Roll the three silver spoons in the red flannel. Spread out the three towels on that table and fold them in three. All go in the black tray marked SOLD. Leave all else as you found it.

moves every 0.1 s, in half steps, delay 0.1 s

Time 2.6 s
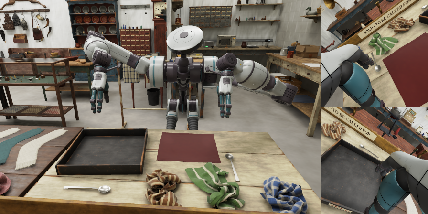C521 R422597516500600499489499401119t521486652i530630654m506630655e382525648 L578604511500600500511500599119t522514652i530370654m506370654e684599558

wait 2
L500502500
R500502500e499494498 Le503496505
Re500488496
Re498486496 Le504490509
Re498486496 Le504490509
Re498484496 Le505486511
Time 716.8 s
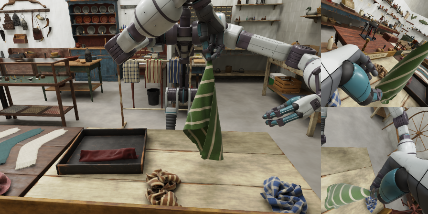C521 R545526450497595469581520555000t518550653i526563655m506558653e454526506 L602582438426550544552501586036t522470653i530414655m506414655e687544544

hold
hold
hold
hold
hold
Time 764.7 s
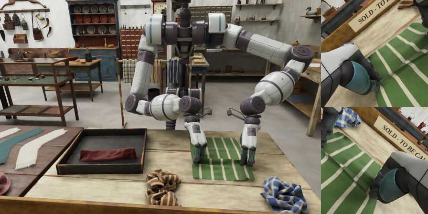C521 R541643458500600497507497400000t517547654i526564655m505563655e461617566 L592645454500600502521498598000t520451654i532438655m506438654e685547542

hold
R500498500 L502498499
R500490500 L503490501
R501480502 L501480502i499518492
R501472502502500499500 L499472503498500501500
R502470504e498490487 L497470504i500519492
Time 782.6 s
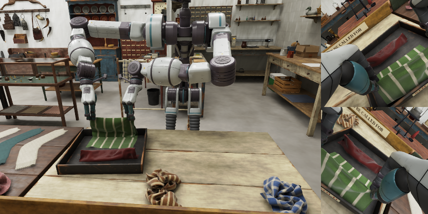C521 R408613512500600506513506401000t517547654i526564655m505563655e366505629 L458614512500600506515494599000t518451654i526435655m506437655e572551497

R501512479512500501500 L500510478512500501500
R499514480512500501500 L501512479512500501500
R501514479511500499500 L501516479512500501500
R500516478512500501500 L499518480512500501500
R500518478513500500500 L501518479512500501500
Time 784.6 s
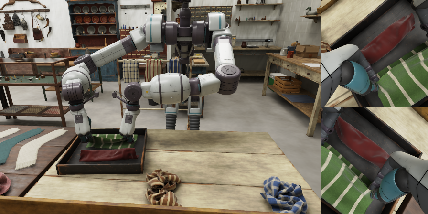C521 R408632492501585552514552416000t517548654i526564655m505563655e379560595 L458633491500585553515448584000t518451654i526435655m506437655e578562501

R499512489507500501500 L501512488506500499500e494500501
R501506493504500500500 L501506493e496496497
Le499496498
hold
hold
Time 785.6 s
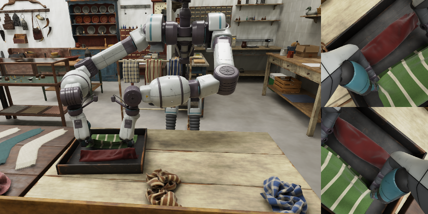C521 R407634489500582557513557419000t517548654i526564655m505563655e381563590 L458636489501582557514444581000t518451654i526435655m506437655e576562501

R500506491 L500506491
R500504491 L500504491
R501504493 L499504494
R500502496
hold
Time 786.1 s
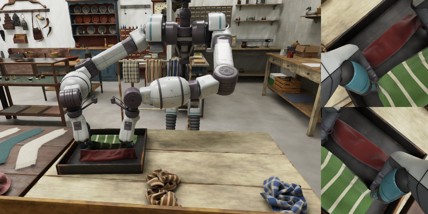C521 R408636487501582557513557419000t517548654i526564655m505563655e383565587 L458637486501582557514444581000t518451654i526435655m506437655e575563501

hold
L502500499
Lt506473490
Rt506518493i503487495m501497497 Lt505482493i503514495m500503497
R501500497t505502498i503501499m500507499 L499498498t504499498i503498499m500493499
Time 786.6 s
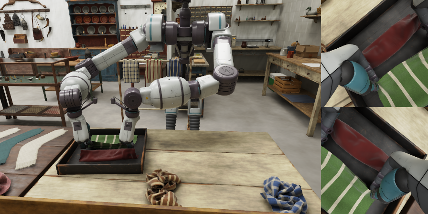C521 R407636487500582557513557419000t517548654i526564655m505563655e383565587 L458637486501582557514444581000t518451654i526435655m506437655e575563501

Rt504491500i503508499m500514500 Lt503510499i503489499m500486500
R500500500t503489500i502513499m500514500 Lt503512500i501489499m500486500
Rt503488500i502516499m500511500 Lt502513500i501487499m500490500
Rt500495500i501509500m500504500 Lt501506500i500494500m500497500
Rt500499500i500503501 Lt500501500i500498500
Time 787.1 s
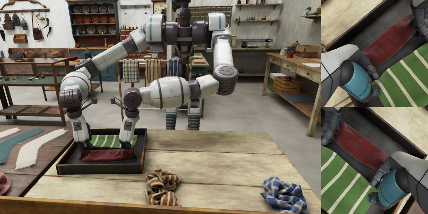C521 R408636486500582557513557419021t522537653i530578654m506579654e383565587 L458637486501582557514444581020t521463653i530422654m506421654e575563501

Ri500498501m500499500
R499500498t500501500
R501498497i500499500 L501500497
R500498496 L500498496
R500498496 L500498496
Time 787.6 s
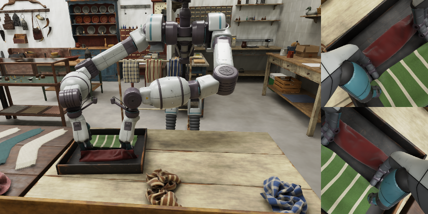C521 R408636486500582557513557419021t522537653i530578655m506578654e383565587 L458637486501582557514444581021t521463653i530422654m506422655e575563501

R499498494 L499498494
R500496491 L500496491
R502496486498500501500 L500494487
R503494483 L501494484
R500494482497500499500 L500494482498500501500
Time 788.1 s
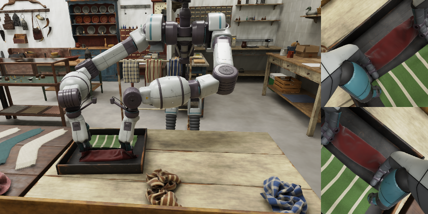C521 R407635484500582557513556418021t522537653i530578655m506578654e384565585 L458636483501582557514444581021t521463653i530422654m506422655e575562501

R499492480497500499500 L499492480496500500500
R500492482496500500500 L500492482
R501490484 L499490485496500500500
R500488487494500501500 L500488487494500501500
R500486487491500500500 L500486487491500500500
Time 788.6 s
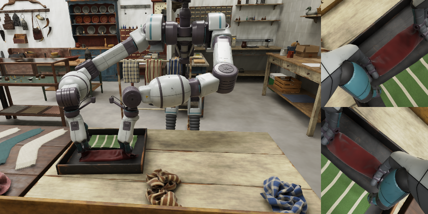C521 R408632479500584554513554417021t522537653i530578655m506578654e385566582 L458634478501584554514447583020t521462653i530422654m506422655e574560500

R499482489488500499500 L500482487489500501500
R499480489487500500500 L499478489487500500500e506478490
R498478492487500500500 L500476491487500500500
R500476496487500500500 L501476497487500500500
R500474500487500500500 L502476499487500500500
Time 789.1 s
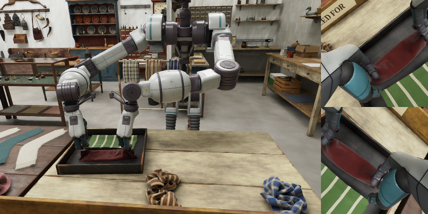C521 R407627475500590544513544411021t522537653i530578655m506578654e383564585 L458628475500590544514456589020t521462653i530422654m506422655e576556498

R501470502487500500500 L500468500487500500500
R501466502487500500500 L499464503487500500500
R499464503487500500500 L499464503487500500500
R499462503487500500500 L499464503488500499500e503474492
R499464503488500499500 L499464503488500499500e503472492
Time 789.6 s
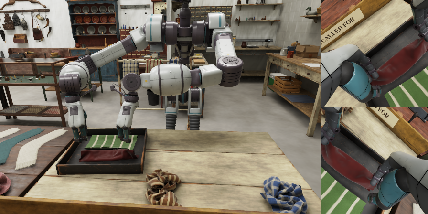C521 R408619475500595532513532406021t522537653i530578655m506578654e379560592 L458620475500595532514468594020t521462653i530422654m506422655e578551496

R500470500490500498500 L499470503491500500500
R501480502493500499500 L501478502493500499500
R500486500 L500488500
hold
L500502500500500500500
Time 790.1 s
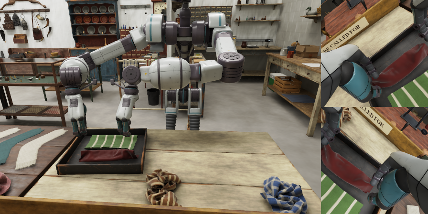C521 R407612475500597526513526404021t522537653i530578655m506578654e376556597 L458614475500597526514474596020t521462653i530422654m506422655e578546495

hold
R502500499t500498500i500502500m500502500 L502498499t500502500i500498500m500498500
R512496497496500500500t500495500i500505500m500505500 L515494495497504499500t500505500i500495500m500495500
R523490493493498499500 L531488490494506501500
R532484493491496500500t500497500 L542484486490508503500
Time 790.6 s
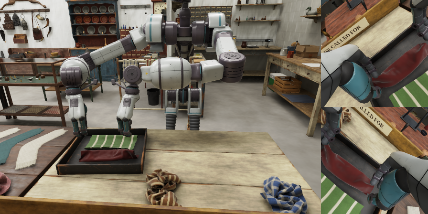C521 R409612475500597524514524404026t521535653i530581655m506581654e376556597 L460613474501597524516476596026t521465653i530419654m506419655e580546495

R538482491489496501500 L548482484490510503500e555482493
R541482489488496499500 L553480481489510501500e561478493
R543482488488494499500 L557476479487510502500e564480495
R546482489487494500500 L559480480487512502500e571482499
R548478485487494500500 L562476477487512502500
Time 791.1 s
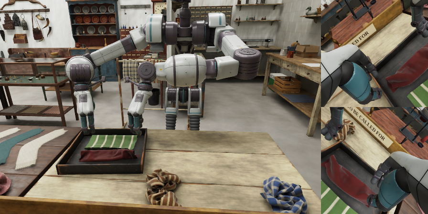C521 R418608472499599515518515403030t521533653i530583655m506583654e377557596 L473608469501599515524486596030t521467653i530417654m506417655e595542493

R550480484487494500500e505504491 L564478476487512502500
R552482484488494499500 L566482475489514501500
R549484483490494498500 L563484474491514500500
R551488482490494498500 L563486474492514502500e572482512
R549490481493494499500 L560490473494514501500
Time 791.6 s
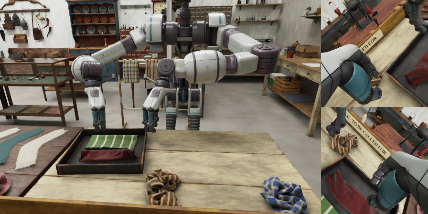C521 R433602466499600503524503403030t521533653i530583655m506583654e379560593 L491602461500600502537498593030t521467653i530417654m506417655e615537495

R548494479496492500500 L558492469497512499500
R548498475497490499500 L555498467500514500500
R549504472499490498500 L556502464500516500500e555488518
R550506467502490499500 L559506460500516500500e553486517
R553508463500488500500 L559508456500516500500e549488518
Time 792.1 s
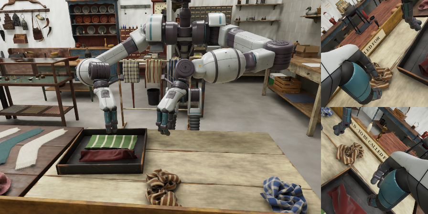C521 R445601460500600499531500405030t521533653i530583655m506583654e384566585 L505602453500600500549500587030t521467653i530417654m506417655e632534499

R555510458500486500500 L560512453500518500500e545492518
R556512455500486500500 L559510451500520500500e542490517
R553514454500486500500 L558514450500520500500e536492516
R553514454500486500500 L556514451501518502500e529494515
R550512456497486499500 L552512452501518502500
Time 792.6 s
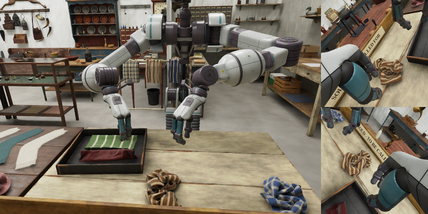C521 R461605447500600501543501410030t521533653i530583655m506583654e394572570 L522605439501600499565500576030t521467653i530417654m506417655e644531503

R546512458497486499500 L549512454500518500500
R543516461500488500500 L545514460500516500500
R540510463500490500500 L540510463500514500500
R533508471500492500500 L535510467500512500500
R525506479498492501500 L528508475500510500500
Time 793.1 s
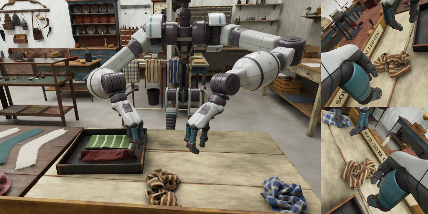C521 R472608437500600500553500415030t521533653i530583655m506583654e405575557 L534608428500600500575500566030t521467653i530417654m506417655e648530506

R514504487 L515502486
hold
R498500501 L499500503500500500500
hold
hold
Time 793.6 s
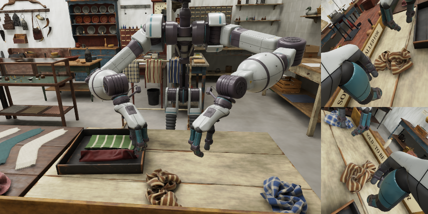C521 R475608434500600500556500417030t521533653i530583655m506583654e409575553 L537609425500600500578500563030t521467653i530417654m506417655e649531506

hold
R505504497498492496500 L503500501
R509508496497486495500 L505498502500502500500
R513512494497480495500 L506498504
R514512493497476493500 L508498503e508492503
R518512491496472491500 L511498504500502500500
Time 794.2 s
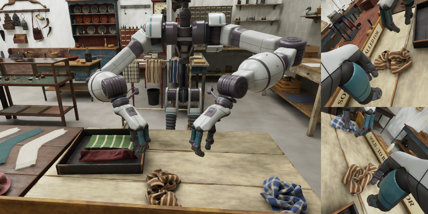C521 R477610433502600498562498421030t521533653i530583655m506583654e410576553 L538608425500600500578500562030t521467653i530417654m506417655e650531507

R518514491496470491500 L511496504
R520516490494468492500 L511496504
R520518490493468490500 L513496505500502500500
R522518490495468489500 L513496505
R519518489496468491500 L513496505500502500500
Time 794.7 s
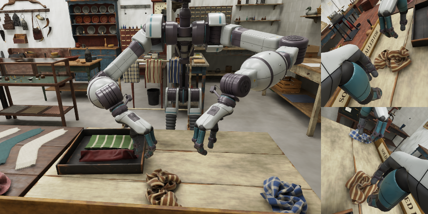C521 R483614430512599495582487444030t521533653i530583655m506583654e415579549 L541607426500600499579500561030t521467653i530417654m506417655e653530508

R522518490496468491500 L513496505
R522520490496468491500 L514496506502502499500
R520520490495472494500 L514494506502504499500
R518520491495474494500 L513494505
R516522492497478495500 L513496505500502500500
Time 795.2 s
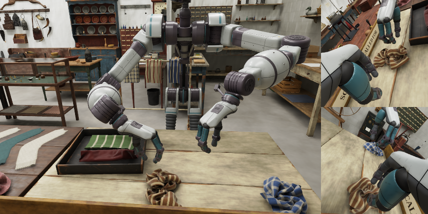C521 R489619427521598495593478471030t521533653i530583655m506583654e425580542 L545606428500600500581500559030t521467653i530417654m506417655e656529510

R516522492498482496500 L513498505
R515520495498488496500 L513496505501502502500
R513522498499492498500 L514496506
R511524499 L514496506500502500500
R508524498e507500497 L512496506
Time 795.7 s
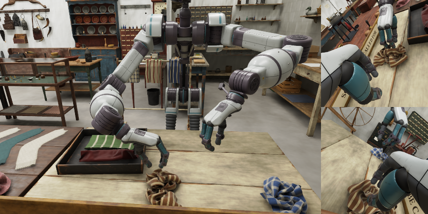C521 R493625426526596496595474486030t521533653i530583655m506583654e433580536 L549605429500600500581500558030t521467653i530417654m506417655e659529512

R509528500 L511496504500502500500
R508530498 L511496504
R509532500 L510498502500502500500
R506526499 L508498503
R504522500 L508498503500502500500
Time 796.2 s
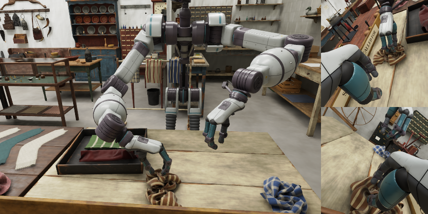C521 R496633426526597496596474487030t521533653i530583655m506583654e436582536 L552604430500600500582500557030t521467653i530417654m506417655e662529514

R504518500 L505498502
R502510499
hold
R500500500
hold
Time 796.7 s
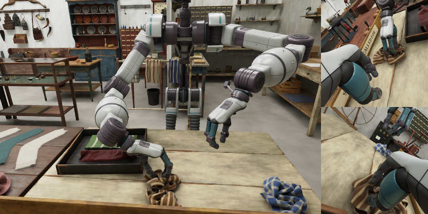C521 R496636425526597496596474487030t521533653i530583655m506583654e438583536 L553604431500600500583500556030t521467653i530417654m506417655e663529514

hold
hold
R501504502500500504500
R502508504501500511500
R504510505502500513500
R504508505501500511500
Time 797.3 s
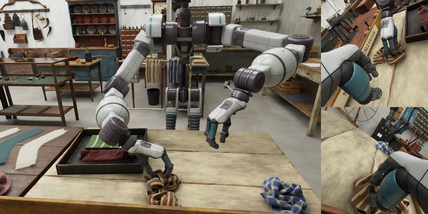C521 R496638426521598497597479486030t521533653i530583655m506583654e437583536 L553604431500600500583500556030t521467653i530417654m506417655e663529514

hold
R501502502501500502500
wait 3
Rt500502500i500498500m500499500
Rt500505500i500495500m500495500
Ri500494500
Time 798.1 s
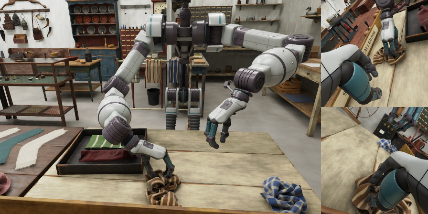C521 R497639427517598497597482486030t521533653i530583655m506583654e437582536 L553604431500600500583500556030t521467653i530417654m506417655e663529514

Rt500504500i500494500m500495500
Rt500504500i500494500m500495500
Ri500494500m500495500
Rt500504500i500494500m500495500
Rt500504500i500494500m500495500
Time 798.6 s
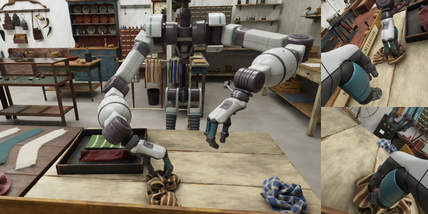C521 R497639427517598497597482486015t522539653i530574655m506576655e437582536 L553604431500600500583500556030t521467653i530417654m506417655e663529514

Rt500504500i500494500m500495500
Rt500504500i500494500m500495500
Rt500504500i500493499m500495500
Rt500504500i500493499m500495500
Rt500505500m500494500
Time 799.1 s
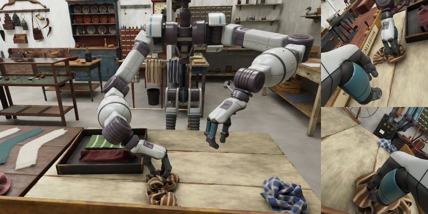C521 R497639427517598497597482486003t522544653i530566655m506569655e437582536 L553604431500600500583500556030t521467653i530417654m506417655e663529514

Rt500506500m500494500
Rt500505500
Rt500511497i499491497m500497498
Rt502521492i499485494m501493496
Rt503529489i498480492m501491495
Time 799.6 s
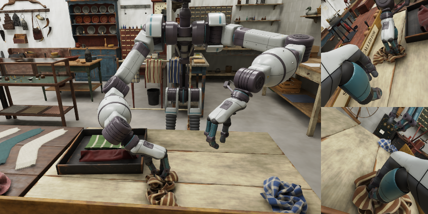C521 R497639427517598497597482486000t521546655i530564655m505562655e437582536 L553604431500600500583500556030t521467653i530417654m506417655e663529514

Ri498481492
hold
Rt503526490i494484493
hold
hold
Ri492487494
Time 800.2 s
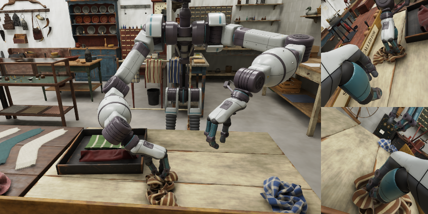C521 R497639427517598497597482486000t521549654i536560654m506561654e437582536 L553604431500600500583500556030t521467653i530417654m506417655e663529514

R500496500
R501488502501500502500
R504478503i496484493
R505470502500500504500
R505466502500500504500
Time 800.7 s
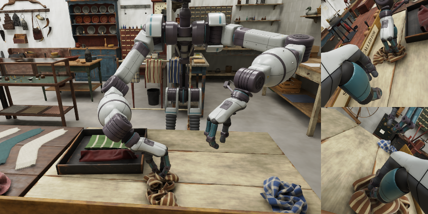C521 R497635427516599498598484486000t520549653i532562655m505562654e436582536 L553604431500600500583500556030t521467653i530417654m506417655e663529514

R507462501500500504500
R508464503502500504500
R508462503502500504500e488482493
R506462504502500504500e488480493 Le499492498
R505464502500500504500
